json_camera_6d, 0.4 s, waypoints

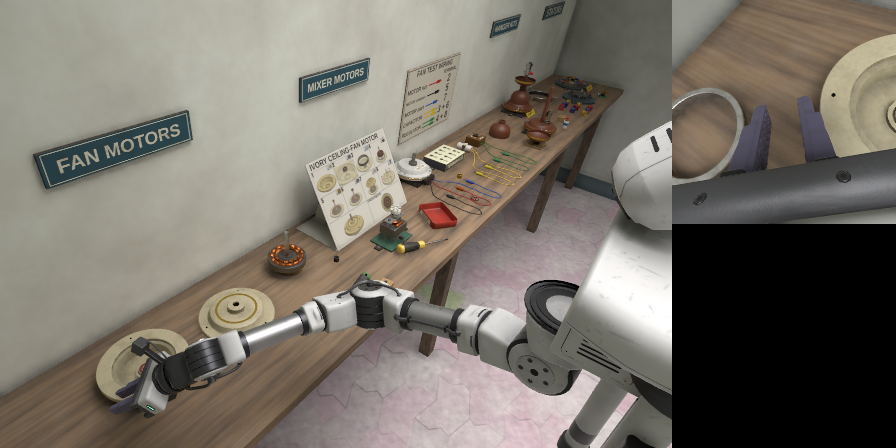R -433 355 903, -84 46 28, -4 -57 82, 26. Base. Camera 919, 5 -82 -57
{"arm": {"position": [-0.433, 0.355, 0.903], "rotation": [-0.538, -0.679, -0.499, -0.037, -0.573, 0.819], "gripper": 0.026}, "base": [0.000, 0.000, 0.000]}

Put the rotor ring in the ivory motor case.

{"arm": {"position": [-0.436, 0.419, 0.850], "rotation": [-0.487, -0.652, -0.581, -0.194, -0.568, 0.800], "gripper": 0.026}, "base": [0.000, 0.000, 0.000]}
